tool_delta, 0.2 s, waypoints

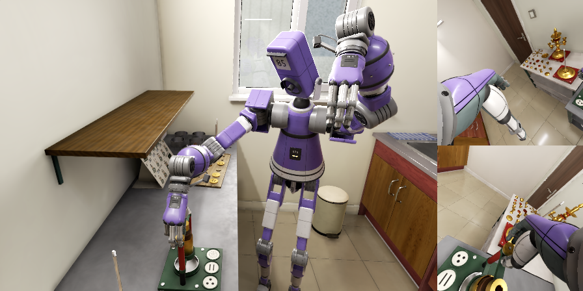R -116 572 638, 0 100 0, -15 0 -99, 38, tips 15 20 125, 24 73 125, 6 74 125, -10 41 66. L 269 163 587, 0 100 0, 39 0 92, 96, tips 15 12 123, 21 -106 124, 4 -106 125, -13 -107 122. Base. Camera 783, 0 38 93, 100 0 0

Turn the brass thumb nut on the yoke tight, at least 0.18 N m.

R500500500500500500490t500506500i500496500m500495500r500500500 L500500500 B500500500
